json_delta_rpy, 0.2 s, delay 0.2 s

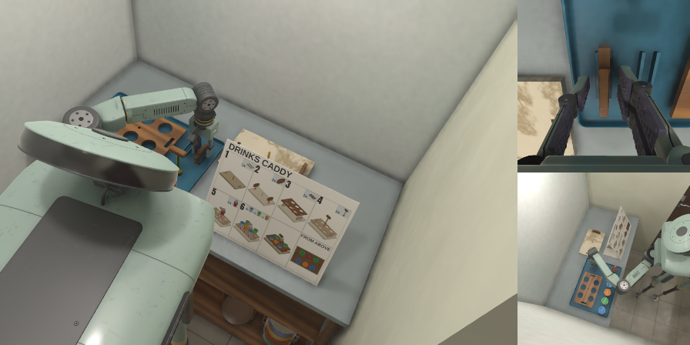R 702 36 48, 0 0 -100, 17 99 0, 36. Base. Camera -225 -311 1219, 61 9 -79, 30 -94 13

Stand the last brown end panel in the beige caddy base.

{"arm": {"position": {"x": 0.1, "y": -0.2, "z": 0.5}, "grip": 0.09}}
